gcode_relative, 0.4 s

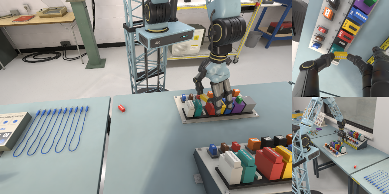R 636 -67 137, 1 0 -100, 100 8 1, 35, tips 0 -29 175, 30 103 173, 0 29 177, -30 95 176. Camera 964 -509 585, -67 30 -68, 44 90 -3

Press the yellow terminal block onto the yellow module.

G91 G1 X25.1 Y65.9 Z-5.0 A-0.5 B-0.1 C-18.7 S20.4
